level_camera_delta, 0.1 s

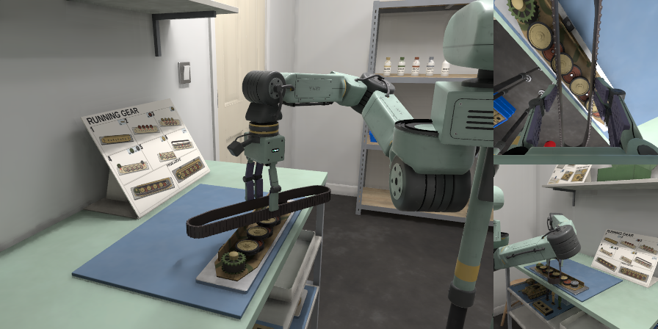R 35 313 759, 0 100 0, -53 0 84, 64. Base. Camera 417, 0 29 96, 100 1 0

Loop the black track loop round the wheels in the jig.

R499500500500536500490 B500500500
